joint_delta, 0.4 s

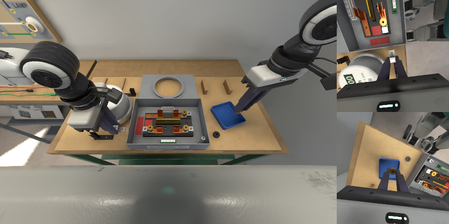R joints 105 64 -96 123 99 -93 -137, 373 -267 142, 1 0 -100, -27 96 0, 22. L joints 102 56 -100 136 94 -85 -11, 312 198 96, 0 0 -100, -100 0 0, 19. Torso joints 341. Base. Head 0 57. Camera 139 0 476, 54 0 -84, 0 -100 0

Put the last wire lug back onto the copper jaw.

R502500501500502498500478 L515336518351547501512481 T499 B500500500 E500499
